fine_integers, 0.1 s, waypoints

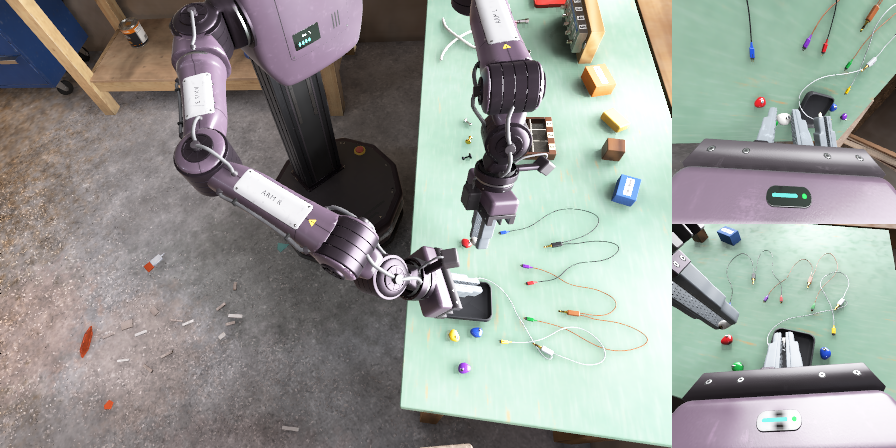R 732 -117 53, 36 67 -64, 89 -46 2, 5. L 674 -42 66, 23 -31 -92, 83 -43 35, 20. Camera 868 -389 783, -48 19 -86, 59 79 -15
73221,-11708,5288,-21440,-13198,-10185,497,67380,-4175,6561,23694,13893,539,2030

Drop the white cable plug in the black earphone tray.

73872,-11987,4596,-21621,-13086,-9903,442,67349,-4168,6561,23692,13894,533,1460
